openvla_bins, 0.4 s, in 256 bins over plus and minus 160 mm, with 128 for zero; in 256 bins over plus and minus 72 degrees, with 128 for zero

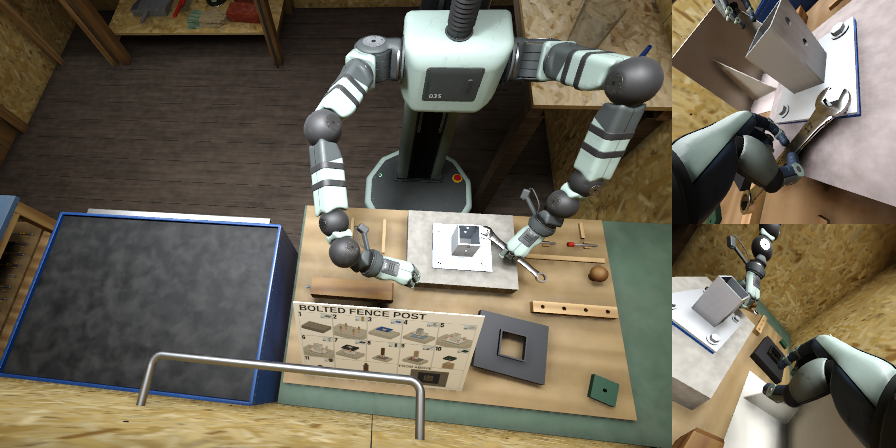R 179 134 955, 41 43 80, 88 6 -48, 15, tips 13 20 105, 13 59 106, 6 37 62, -8 34 56. L 480 78 1065, 8 42 90, 75 -63 22, 7, tips 16 -24 91, 17 -50 93, 6 -38 53, -9 -36 47. Base. Camera 1136, -9 -38 -92

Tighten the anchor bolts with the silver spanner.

128 128 128 128 128 128 49 128 128 128 128 128 128 128 128 128 128 128 128 126 129 127 128 129 130 0 128 128 128 128 128 128 128 128 128 128 128 128 128 128 128
